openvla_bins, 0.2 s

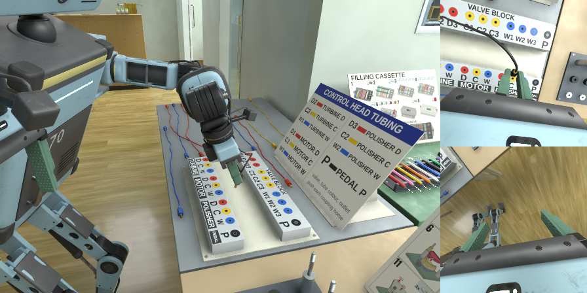R -229 75 312, -1 88 47, -8 47 -88, 110. L 39 74 690, 32 79 51, 22 47 -86, 14. Base. Camera 525, 1 -88 -47

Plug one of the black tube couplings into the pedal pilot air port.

128 128 128 128 128 128 255 124 150 95 131 173 119 0 128 128 128
